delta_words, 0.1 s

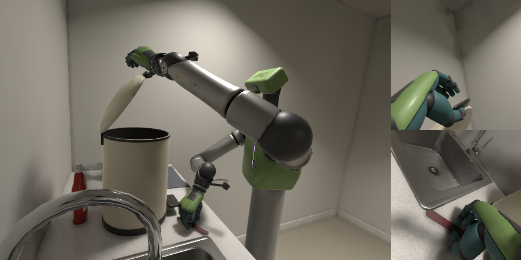R 20 495 682, 0 100 0, -60 0 -80, 4, tips 18 32 106, 18 59 108, 6 43 71, -10 40 63, -21 39 57. L -194 -84 728, -41 42 81, 59 80 -12, 34, tips 15 -23 124, 21 -71 125, 4 -71 125, -12 -72 122, -27 -74 109. Camera 496, 1 17 99, 100 -7 0

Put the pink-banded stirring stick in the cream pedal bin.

R up 11 close 4t500502499i500496499m500500498r500500498l501501499 L left 15 up 10 near 7 tipaway 1 tipright 2 close 2t500498500i500501500l500500500
